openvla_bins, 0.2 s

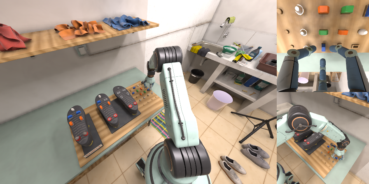R 107 -44 924, 0 66 75, -12 -74 66, 42, tips 0 -29 146, 25 15 147, -26 15 146. Base. Camera 714, 0 -67 -75

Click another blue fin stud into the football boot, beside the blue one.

128 130 130 128 128 128 68 128 132 128 124 126 128 132 126 128 128 128 128
